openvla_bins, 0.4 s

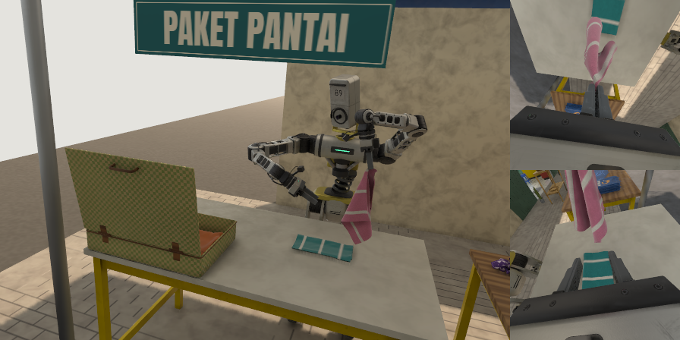R 266 131 1590, 81 59 -4, -24 26 -94, 49. L 483 -16 1494, 18 97 18, 40 -23 88, 3. Base. Camera 808, 6 -96 -28

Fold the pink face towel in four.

128 128 128 128 128 128 113 128 128 128 128 128 128 4 128 128 128
